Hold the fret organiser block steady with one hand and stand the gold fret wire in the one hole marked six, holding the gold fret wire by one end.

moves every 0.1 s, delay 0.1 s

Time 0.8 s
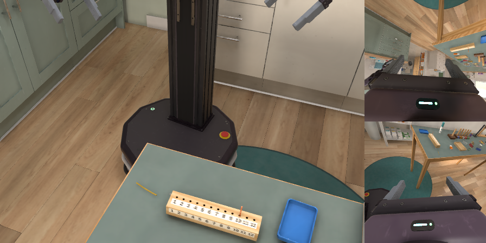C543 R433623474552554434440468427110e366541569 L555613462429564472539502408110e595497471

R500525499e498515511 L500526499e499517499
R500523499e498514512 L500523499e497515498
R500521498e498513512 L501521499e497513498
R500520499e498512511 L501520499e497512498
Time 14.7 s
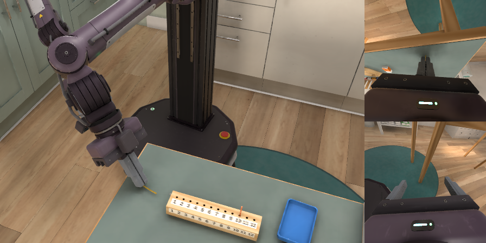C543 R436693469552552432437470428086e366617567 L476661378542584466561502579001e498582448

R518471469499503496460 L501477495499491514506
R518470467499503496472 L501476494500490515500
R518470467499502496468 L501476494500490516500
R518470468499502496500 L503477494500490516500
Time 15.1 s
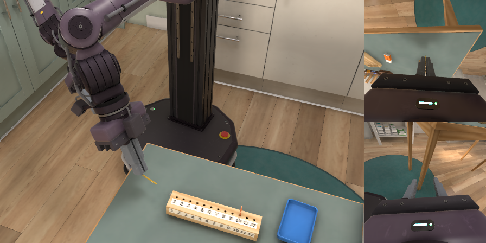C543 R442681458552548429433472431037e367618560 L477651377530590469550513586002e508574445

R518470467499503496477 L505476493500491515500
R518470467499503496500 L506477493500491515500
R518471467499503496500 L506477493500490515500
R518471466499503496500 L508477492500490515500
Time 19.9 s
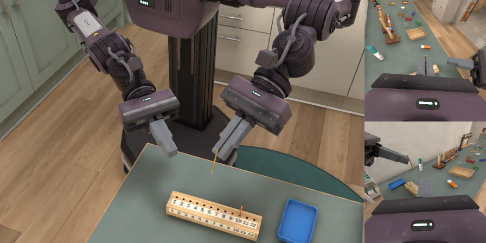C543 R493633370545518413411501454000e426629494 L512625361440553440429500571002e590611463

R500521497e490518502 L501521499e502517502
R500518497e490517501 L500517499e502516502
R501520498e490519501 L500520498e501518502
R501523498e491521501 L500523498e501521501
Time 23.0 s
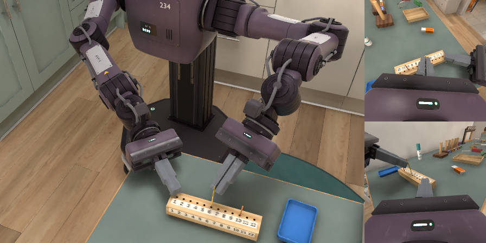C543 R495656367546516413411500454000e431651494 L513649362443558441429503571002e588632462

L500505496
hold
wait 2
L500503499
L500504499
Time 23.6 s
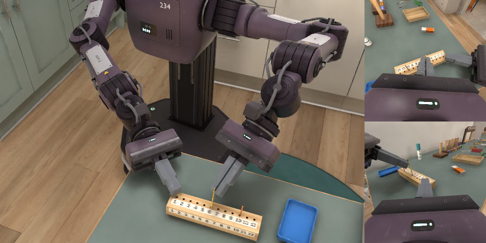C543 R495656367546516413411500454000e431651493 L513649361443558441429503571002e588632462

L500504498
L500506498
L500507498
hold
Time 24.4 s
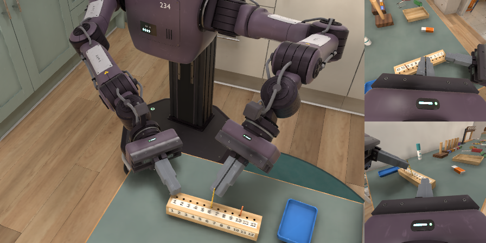C543 R495656367546516412411500454000e431651493 L513650362443558441429503571001e588632462

hold
hold
hold
L500502498
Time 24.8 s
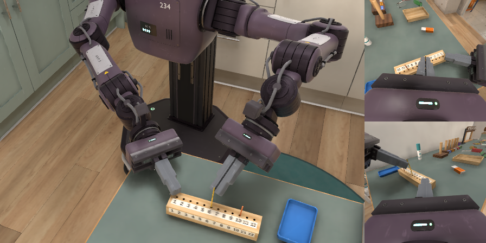C543 R495656367546516413411500454000e431651494 L513649362443558441429503571002e588632462

hold
hold
hold
hold
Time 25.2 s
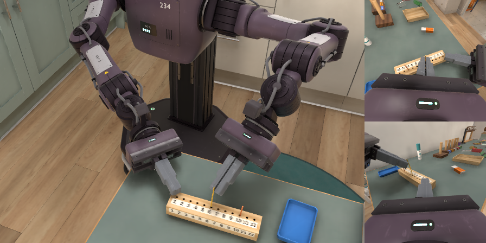C543 R495656367546516413411500454000e431651494 L513649362443558441429503571002e588632462

L500503498
L500504498
L500505498
L500506498
L500507498
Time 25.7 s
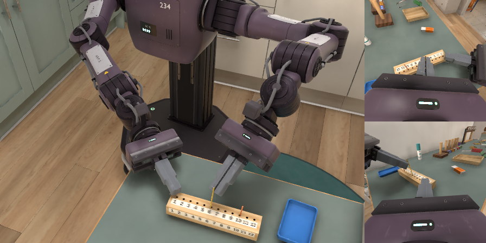C543 R495656367546516413411500454000e431651494 L513650362443558441429503571002e588632462

hold
hold
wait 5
L500504497
L500502497
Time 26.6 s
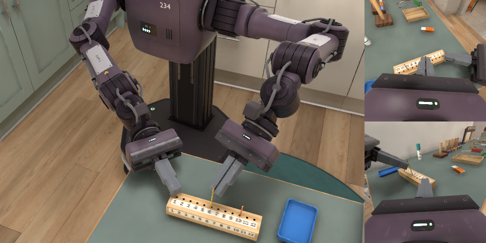C543 R495656368546516412411500454000e431651493 L513650362443557441429503571002e589632462

L501502498
hold
L501503498
L500504498
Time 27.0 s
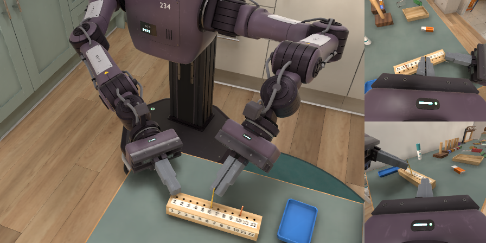C543 R495656367546516413411500454000e431651494 L513650362443558441429503571002e589632462

L500506498
L500506498
hold
hold
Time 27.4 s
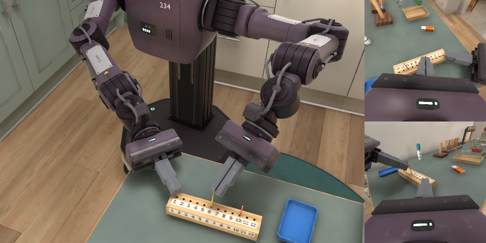C543 R495656367546516413411500454000e431651494 L513651362443558441429503571002e589633462

hold
L500504497
L500506497
L500508497
L501509498
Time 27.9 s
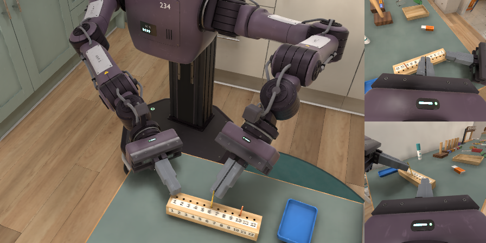C543 R495656367546516413411500454000e431651494 L513652362443558441429503571002e589633462

L500509498
L500509497
L500507497501500500490
L500505498
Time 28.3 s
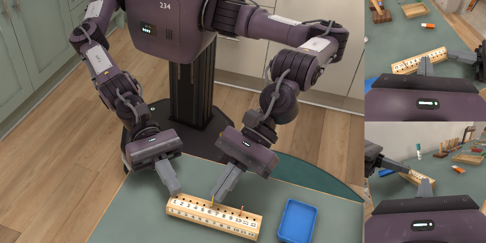C543 R495656367546516413411500454000e431651494 L513654362443558442429502571000e589634462

L500504498500500500500
hold
hold
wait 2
L502502500501500500510
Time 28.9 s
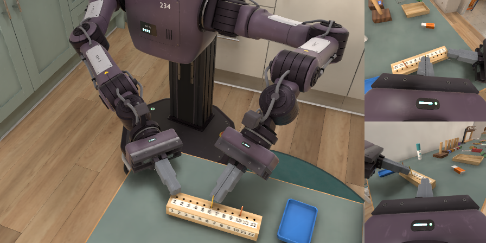C543 R495656367546516413411500454000e431651494 L513655362443558441429503571000e589634463

L504501502501500500520
L508497505500500500500
R499509496 L511492508500500500530
R499505497 L512486509
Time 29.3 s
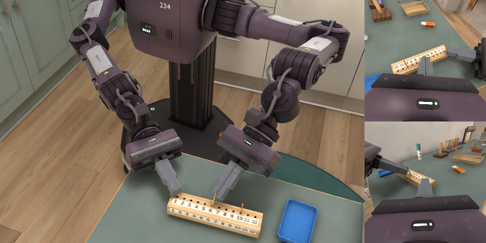C543 R495656367546516413411500454000e431651494 L514654363444559442429502571000e591634464

R499499497502500501510 L510484508500500500528
R498488500 L509481508
R496477506501500500525 L508479508
R493475513 L508480508
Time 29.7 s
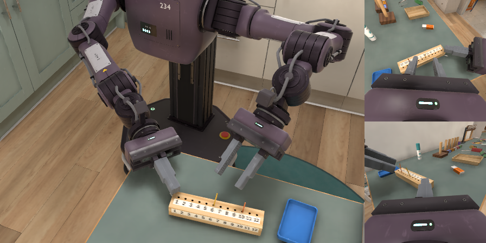C543 R494654368545518413411500454000e429649493 L519646368444558441429503571040e593635467

R490478517500500500540 L507482507
R491482516 L506486504
R494487512 L504491502
R497493506 L504495500
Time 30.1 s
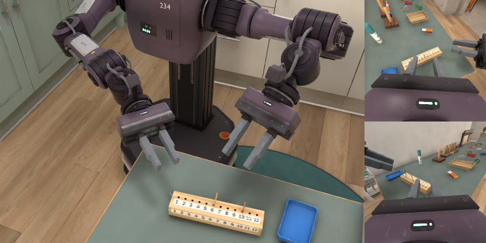C543 R490642376545518413411500454040e417647496 L522636372444558441429503571040e593633467

R498497502 L503498499
hold
hold
hold
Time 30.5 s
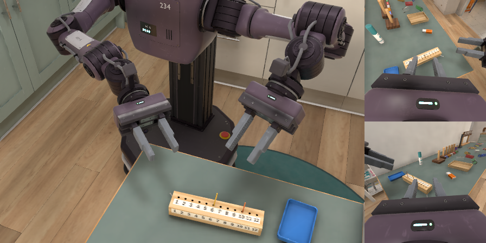C543 R489640378545518413411500454040e415647496 L523635372444558441429503571040e593633467

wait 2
R501503497
R501504496
R501504496
L500502499
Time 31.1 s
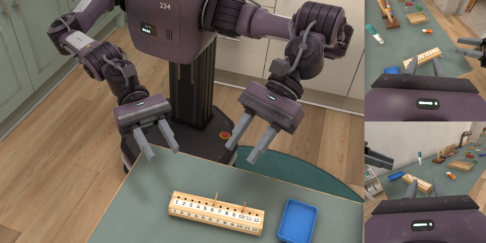C543 R489640377545518413411500454040e416647496 L523635372444558441429503571040e593633467

hold
hold
hold
hold
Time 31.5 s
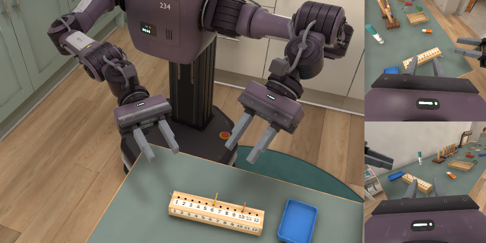C543 R489640377545518413411500454040e416647496 L523635372444558441429503571040e593633467

hold
hold
hold
hold
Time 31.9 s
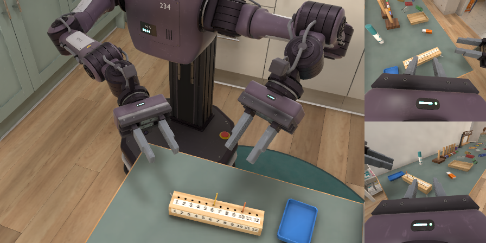C543 R489640377545518413411500454040e416647496 L523635372444558441429503571040e593633467

done
